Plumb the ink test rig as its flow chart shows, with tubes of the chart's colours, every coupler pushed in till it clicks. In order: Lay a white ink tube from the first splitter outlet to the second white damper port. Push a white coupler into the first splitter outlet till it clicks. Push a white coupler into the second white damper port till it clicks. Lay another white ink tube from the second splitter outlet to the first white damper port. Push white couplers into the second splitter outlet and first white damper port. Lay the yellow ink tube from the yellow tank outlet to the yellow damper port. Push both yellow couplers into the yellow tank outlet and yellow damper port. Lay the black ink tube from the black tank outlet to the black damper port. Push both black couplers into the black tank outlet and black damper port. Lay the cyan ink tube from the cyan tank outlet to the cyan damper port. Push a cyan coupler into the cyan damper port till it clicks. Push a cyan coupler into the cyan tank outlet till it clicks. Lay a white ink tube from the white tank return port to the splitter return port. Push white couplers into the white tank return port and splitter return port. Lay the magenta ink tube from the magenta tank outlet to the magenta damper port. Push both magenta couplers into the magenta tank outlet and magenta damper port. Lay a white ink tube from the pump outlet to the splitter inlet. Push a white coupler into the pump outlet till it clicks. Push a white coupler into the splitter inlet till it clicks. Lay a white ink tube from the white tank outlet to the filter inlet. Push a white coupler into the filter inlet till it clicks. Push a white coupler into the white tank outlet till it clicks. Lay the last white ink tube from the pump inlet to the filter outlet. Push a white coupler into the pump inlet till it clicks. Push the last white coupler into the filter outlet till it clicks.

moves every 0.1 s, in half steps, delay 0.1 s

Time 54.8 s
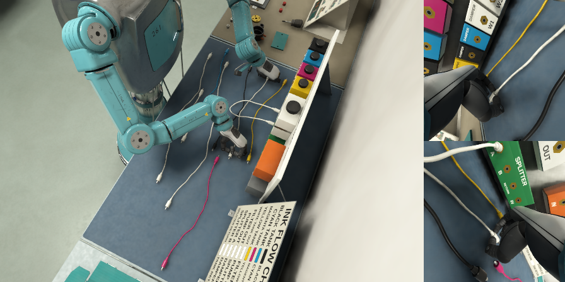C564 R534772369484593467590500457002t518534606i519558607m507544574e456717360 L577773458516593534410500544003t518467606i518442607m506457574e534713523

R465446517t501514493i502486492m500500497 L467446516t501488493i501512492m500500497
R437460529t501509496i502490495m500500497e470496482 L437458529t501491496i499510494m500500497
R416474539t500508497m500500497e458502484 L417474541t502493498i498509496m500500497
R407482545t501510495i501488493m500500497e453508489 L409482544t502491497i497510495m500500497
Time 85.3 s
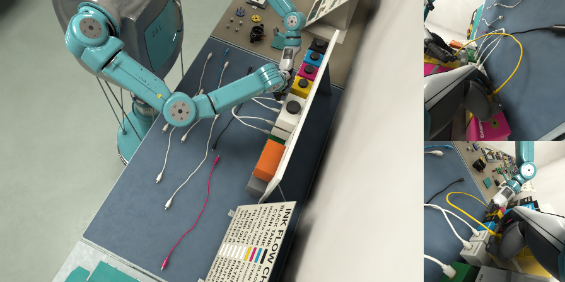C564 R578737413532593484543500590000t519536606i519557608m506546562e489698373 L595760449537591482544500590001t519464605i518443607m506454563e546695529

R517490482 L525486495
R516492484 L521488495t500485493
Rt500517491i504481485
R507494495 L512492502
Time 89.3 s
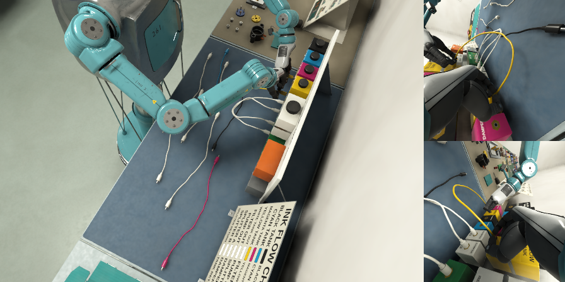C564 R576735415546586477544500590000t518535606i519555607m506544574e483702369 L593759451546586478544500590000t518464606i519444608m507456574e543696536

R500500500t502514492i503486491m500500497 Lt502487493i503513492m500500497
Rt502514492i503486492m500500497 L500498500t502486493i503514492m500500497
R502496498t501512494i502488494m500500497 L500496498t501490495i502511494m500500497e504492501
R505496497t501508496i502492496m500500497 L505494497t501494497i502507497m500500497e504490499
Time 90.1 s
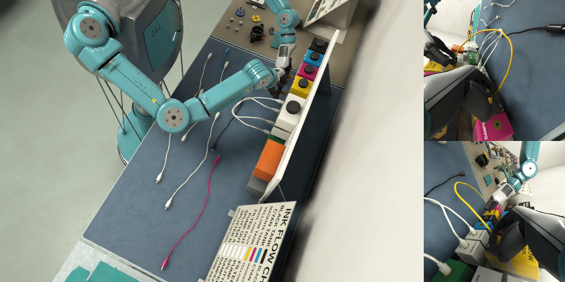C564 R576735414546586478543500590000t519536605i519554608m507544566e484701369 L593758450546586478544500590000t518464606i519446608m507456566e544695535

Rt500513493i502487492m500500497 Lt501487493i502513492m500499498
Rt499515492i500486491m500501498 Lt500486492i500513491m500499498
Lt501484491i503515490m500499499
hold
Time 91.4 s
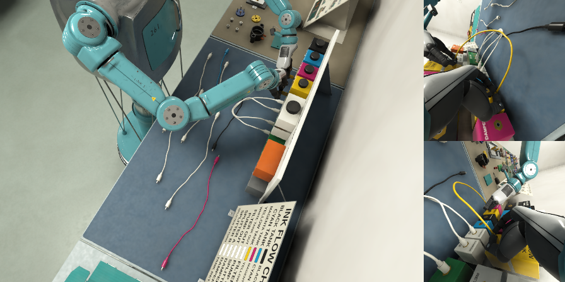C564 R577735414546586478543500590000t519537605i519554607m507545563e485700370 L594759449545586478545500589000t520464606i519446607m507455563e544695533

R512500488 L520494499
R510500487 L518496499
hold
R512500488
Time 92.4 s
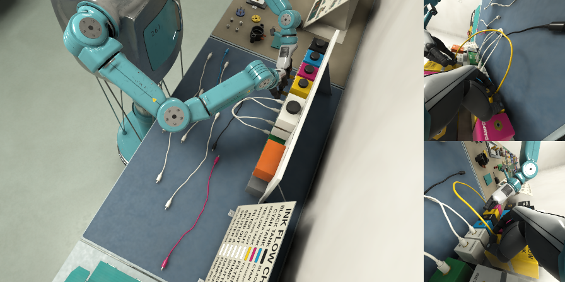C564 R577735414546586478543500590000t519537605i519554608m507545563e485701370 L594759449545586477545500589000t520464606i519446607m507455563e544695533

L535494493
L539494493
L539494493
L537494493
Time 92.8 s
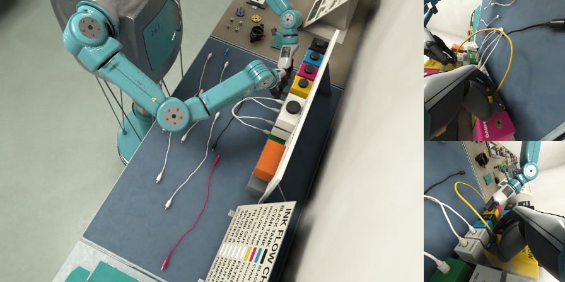C564 R577735414546586477543500590000t518537606i519555608m507545563e485701370 L595759449545587477546500589000t520464605i520446607m507455563e545696532

L527494498
L516494500
L514496500
hold
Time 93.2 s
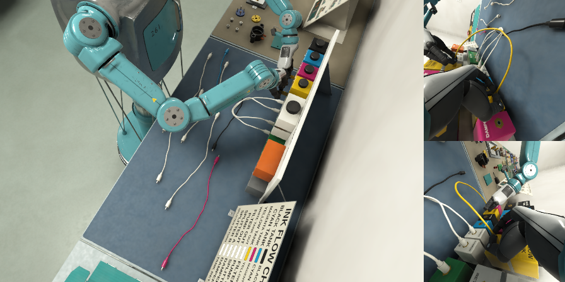C564 R577735414546586478543500590000t519537605i519555608m507545563e485701370 L595758449546586477545499589000t520463606i520446608m507455563e544695533

hold
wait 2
R507500491 L510498499
R503500496 L506498501
R500500498 L502500502
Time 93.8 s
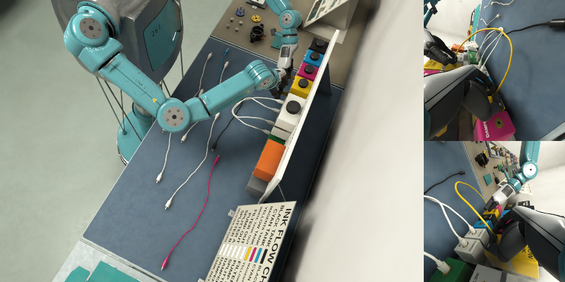C564 R577735414546586478543500590000t518537606i519555608m507545563e484701369 L595758449546586477545500589000t519463606i520446608m507455563e544695534

R496500501 L497500504
hold
Rt502513493i503486491 L498500502t501482489
Rt501512494i502487492 Lt501484490i503516489
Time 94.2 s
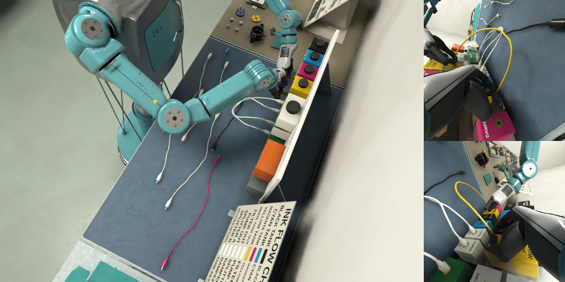C564 R577735414546586477544500590000t518537606i519555608m507545563e484701369 L594758450546586477544500590000t519463606i519446608m507455563e544695535

Rt502513493i503486491
Rt501511494i502488492 Lt502483490i504518488
R496500501t501507496i501493495m500499502 L498498502t501488493i502511492m500500502
R493500503t500498500i499503498m500499506 L493496503t500499498i500499497m500501506
R480494509t500492501i498510499m500499510 L485488508t500507500i499490499m500501509
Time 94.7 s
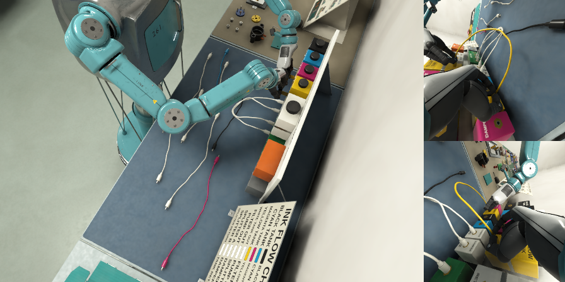C564 R577735414546586477544500590000t518537606i520555608m507544564e484701369 L594758450546586478544500590000t518463606i519446609m507455564e544695535

R466486515t500491502i498510500m500499509e486502484 L472476514t499509500i498489499m500499507
R451482515505510497500i499508501 L456458522498492502500t500509502
R446486512507520495500t500497500 L450450523493484503500t500504501m500500503
R451494503509528495500t500500499i500501500 L459462520489476505500t500501500i500499500e486470557
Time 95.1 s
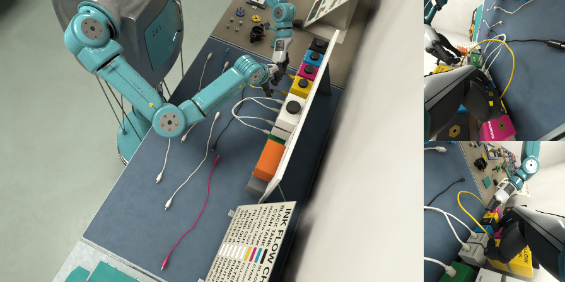C564 R569732416546586477548498588011t517529608i518565608m507543574e481703366 L587752453547586479540501591012t517472607i518435607m507455572e543692542

R465500491511532493500 L470480514487468504500t500499499e484486540
R474506484511536493500i500499500 L481492507487464506500i500501500
R478508483511536493500 L485498506487464508500
R477508480509536493500 L487500506487464506500
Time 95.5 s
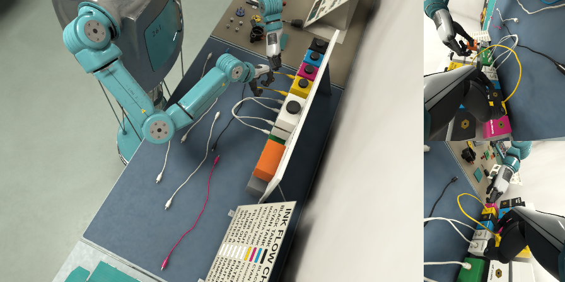C564 R561732414544586472567489573010t518529606i518565608m507543574e472710365 L581748456548586482519510598011t518471606i518435607m507456574e539689551

R475510478509536493500 L487500506489464505500
R473512476509538495500 L485500506491462507500
R469514473506538499500 L483500508493460507500
R462514468504536503500 L480500509495460505500
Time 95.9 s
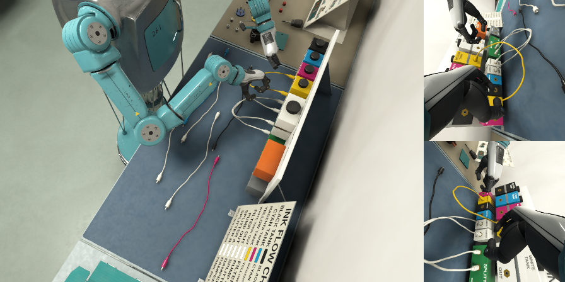C564 R556735409539586467584482552010t517529606i518565608m507543574e465718368 L578748458548587488491518598011t518471606i518435607m507456574e533697554

R457516462501536504500 L480500511499462506500
R455518459501538506500 L478500511501462506500
R454520457501538508500 L476500511503462507500
R454518457501538510500 L476502511503462508500
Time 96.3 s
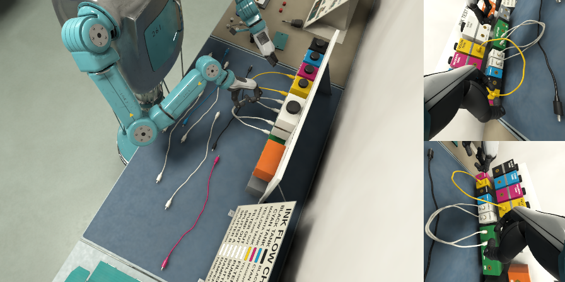C564 R546738401526588460595484527010t517529606i518565608m507543574e458723370 L573748460546589501464517592011t518471606i518435607m507456574e527705553

R454518457501536510500 L474502510505462509500
R454518457501536508500 L474502510505462509500
R454520455501538508500 L474500510505462509500
R454520455501538510500e482506501 L474502512507462509500
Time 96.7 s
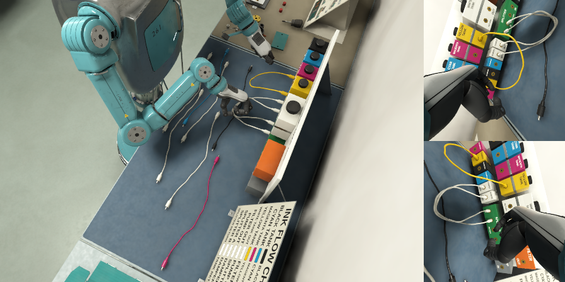C564 R535742391509590456599490500010t517529606i518565608m507543574e453726372 L568748463538591515439512578011t518471606i518435607m507456574e524712548

R454518457501536510500e482506499 L476506513507464509500
R454520457501536508500e480506501 L476510513507464507500
R454528457501536508500e477508503 L476514511505464507500
R459548462501532508500 L476530511505464509500
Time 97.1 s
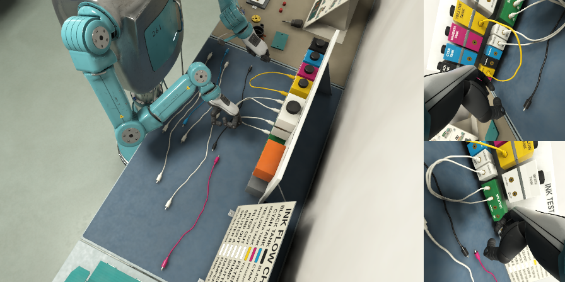C564 R525747382491590458596497473010t517529606i518565608m507543574e448727372 L562750466526593528420505559011t518471606i518435607m507456574e522718540

R468566469501526506500 L480548511505468509500
R482572481499514504500 L489562507503482505500
R495566495 L496564501502494500500
R500542500500500500500 L500542500
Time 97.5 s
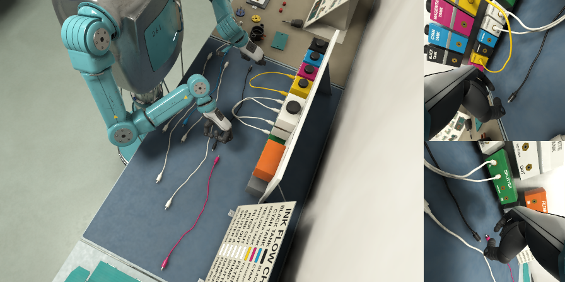C564 R518760377481590460591501459010t517529606i518565608m507543574e442729373 L559760468516593534410500544011t518471606i518435607m507456574e517724534

L500514500
hold
hold
L500500500
hold
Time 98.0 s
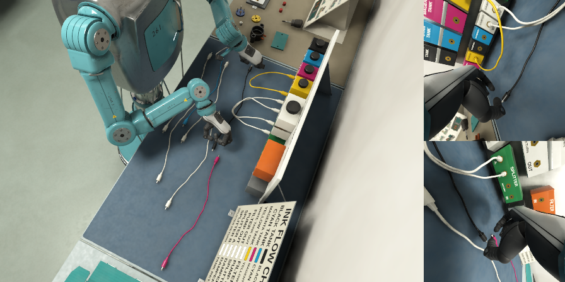C564 R519764377482590460591500459010t517529606i518565608m507543574e440730374 L558764468517593534410500544011t518471606i518435607m507456574e515725535

hold
R500514500505498497500 L500516498
R502528498509494495500 L499532496500502500500
R500532498509494495500 L497534495
R500528498507496497500 L498528498
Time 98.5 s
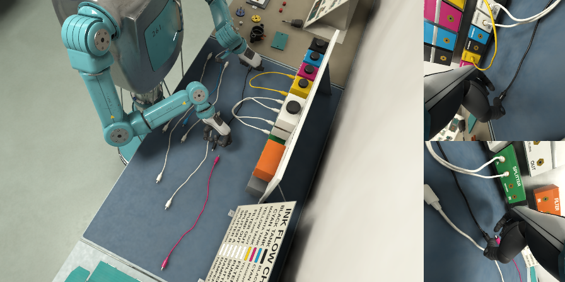C564 R519767377485592463592500461010t517529606i518565608m507543574e438730373 L558768468517593534410500544011t518471606i518435607m507456574e514725534

R500524500504498499500 L500524500
R502520500 L500518500e502498502
R500512500 L500510500
hold
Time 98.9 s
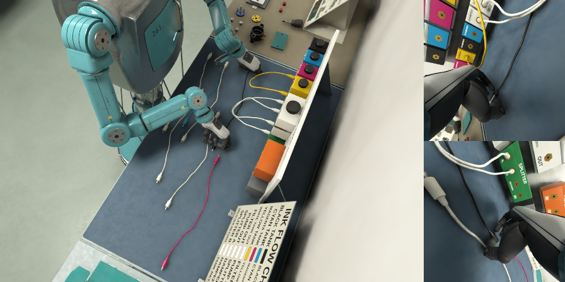C564 R519772377486593465593500462010t517529606i518565608m507543574e436730373 L558773468517593534410500545011t518471606i518435607m507456574e513726534

hold
L500502500500500502500
hold
Ri500501500 Li500499501
Rt500502500i500497500 Lt500498500i500502501
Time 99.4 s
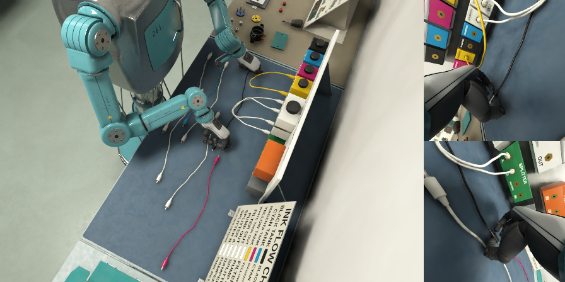C564 R519772377486593465593500462010t517529606i518565608m507543574e436730373 L558773468516593534410500544011t518471606i518435607m507456574e514725534

R500504500t500505500i500495500 Lt500496501i500504501
L500504500500500500500t500496500
R500504500i500495501 L500506500t500496500i501505500
Ri500496501 Li501505500
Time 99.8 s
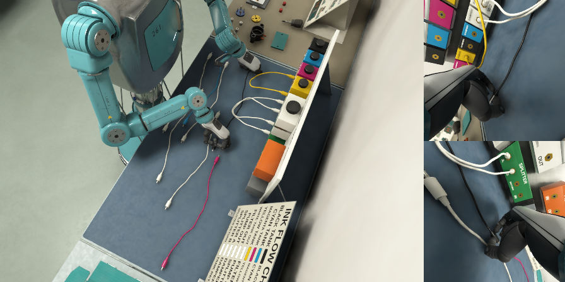C564 R519772377486593465593500462005t517532606i518561607m507543574e436730373 L558773468517593533410500544006t518468607i518438608m507456574e514725534

Rt500502500i500496501 Lt500498500
Rt501501499i501497499 Lt500502500i500500501
Rt501510495i502490495m500500498 Lt501495497i501505497m500500499
R498502500t502516490i503484490m500500497 L496502501t502488493i502512493m500500497
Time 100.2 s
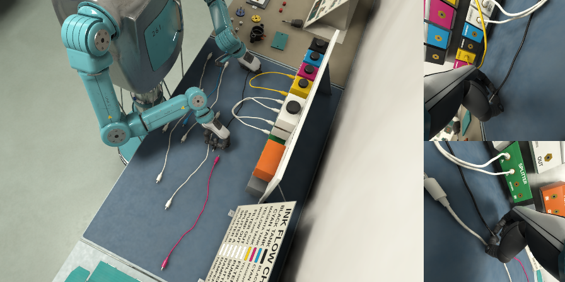C564 R519772377486593465593499462002t517534607i518558608m507543574e436730373 L559773467517593533410500544003t517467606i519441607m507456574e514725534

R496482501t502518489i503483489m500500497 L495478503t502482490i503516490
R491458505i503482489m500500497e502494488 L491452505t502484491m500500497
R476448513t502514493i502485491m500500497 L470444514t501486494i503514493m500500497
R459450520500498500500t502510496i501489494m500500497 L446450525500502500500t501491496i502510495m500500497
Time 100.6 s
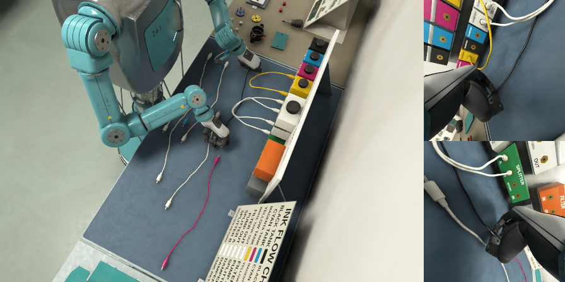C564 R518768377486593465593500462000t517536605i520557607m507543571e436730372 L557768468516593533410500544000t518464605i519443607m507456571e514725535

R445454531500494500500t502508497i501490495m500500497 L441450528500510500500t500493497i501509496m500500497
R447456535500488500500t502510495i502489493m500500497 L452450522500522498500t501491495i502511494m500500497
R472456528498478498500t502512493i503487492m500500497 L481450507502530498500t501488494i502512493m500500497
R503452521498472498500t501514492i503485490m500500497 L507452493502534500500t501486493i503514491m500500497
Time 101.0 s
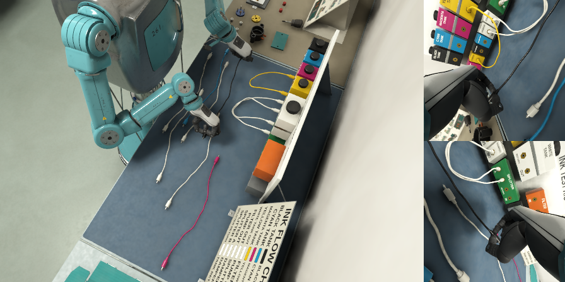C564 R508758383488593465594499467000t518535606i518557608m507543567e430729371 L547757473520593531414501552000t518465606i518443608m507456567e512723543

R524450514500468498500i503486491 L524452485500536500500t502484491i504515489m500500497
R531450512500468498500t501509495i502489493m500501498 L526454486500536500500t501488494i502512492e542462520
R529452512501468496500t501507497i501491495 L526454486500536498500t501493497i502509495m500499498e542460518
R529452510501468496500m500501499 L524456485500538498500t501494497i500508495
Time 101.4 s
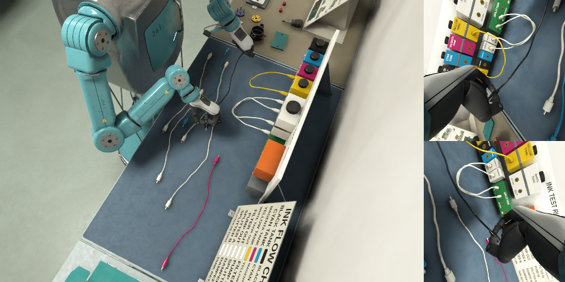C564 R512748387498593463599497489000t517535606i518557608m507544564e433727366 L550747471528593526430501572000t518464605i520443608m507456563e519716547

R531456512501468496500t501508496m500501499 L522460485500538498500
R530460518501468496500e528478476 L520464487500536498500
R529466522501468496500 L516470488500536500500t501492497i501509495
R529472524500468498500 L516476488500536500500t501493497i501508495
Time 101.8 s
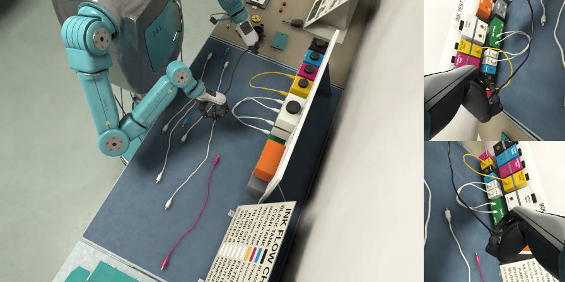C564 R518738390510593464599494512001t518535606i518557608m507545562e439723361 L555738467535592518452501588001t518465606i519443607m507455562e526708551

R528478528500468498500 L516480488500536500500
R530480533501468496500 L514484488500536498500
R529486536501466496500 L512488488500538498500
R529492538501466496500 L510490489500538500500
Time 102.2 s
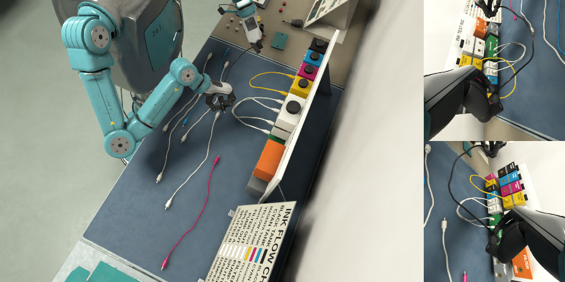C564 R525733396520592467593492535001t518535606i518557608m507545562e444720359 L558734464539592508477501597001t518465606i518443607m507455562e529701555

R528496542501468496500 L510492489500536500500
R530498547501468496500 L508496489500536500500t501491496i502510494
R530500547501468496500 L508500489500536498500t501489495i502511493
R530500547501468496500 L508500489500538498500t501491496i502510494
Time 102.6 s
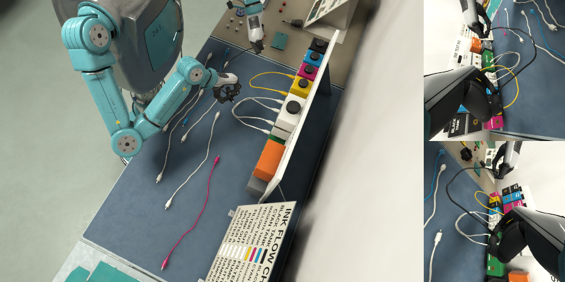C564 R532732405530591473582490557001t518535606i518557608m507545562e450719359 L560732461540591498505501600001t518465606i518443607m507455562e532695556

R530500547501468496500 L508500489500538500500t501489495i502511493
R528500546501468496500 L507500491500536500500t501491496i502510494
R528500544501468496500 L507500491500536498500t502489495i503511493
R527500540501470496500 L506500489498534498500t501490495
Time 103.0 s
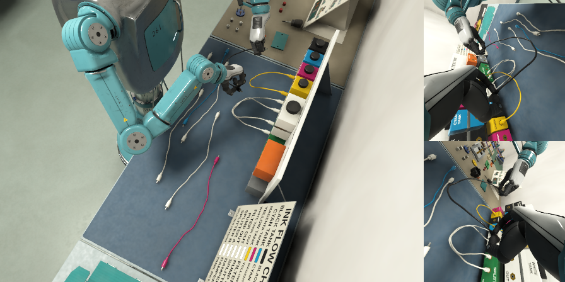C564 R538732415538591481566488574001t518535606i518557608m507545562e457717361 L562732459539591487531500595001t518465606i518443607m507455562e534693556

R520500531500478498500 L505500491500528500500t501493497i500509494
R513500522500484498500 L505500495500520500500i494507495
R507500511 Lt503494498
hold
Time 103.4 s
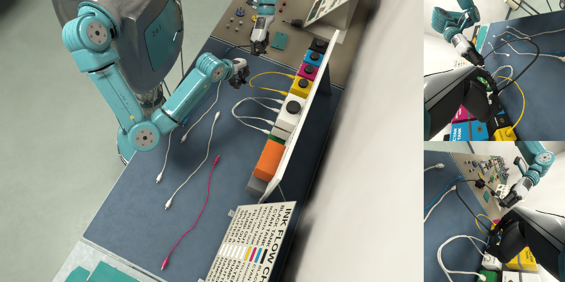C564 R543732422542590487552487585001t518535606i518557608m507545562e462715362 L563732457536591479550501587001t517465605i521443607m507455562e536692553

Li502508495
hold
hold
hold
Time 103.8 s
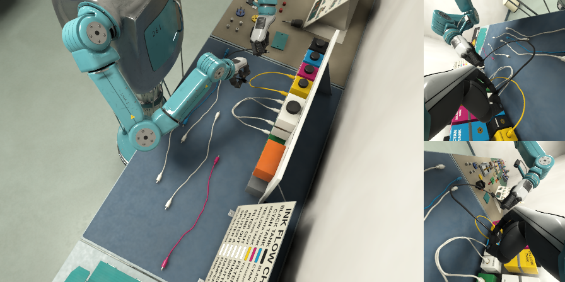C564 R543732423543590488551487585001t518535606i518557608m507545562e462715362 L563732457536591478551501586002t518466606i519443607m507455562e536693553

B500504503
L500500500500502500500 B500516513
B501531523
B501539528
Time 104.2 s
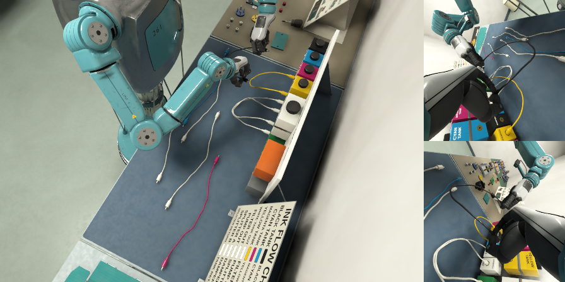C564 R544732426543590489550487586001t518535606i518557608m507545562e465715365 L564732460536591479550500587002t518465606i520443607m507455562e536693557

Rt500507497i502491494 L503502507 B501535526
B500522516
hold
hold
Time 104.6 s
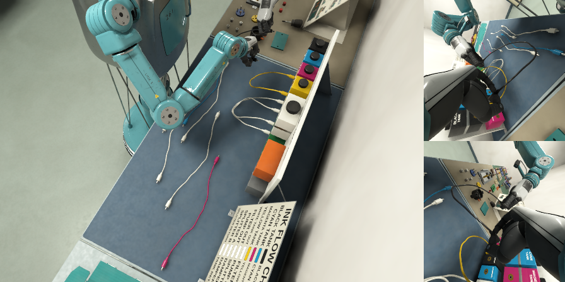C564 R554732448543590491543488589001t517535606i518557608m507545562e478715380 L571732484537591481544501590002t518465606i520443607m507455562e535693576

hold
hold
hold
hold
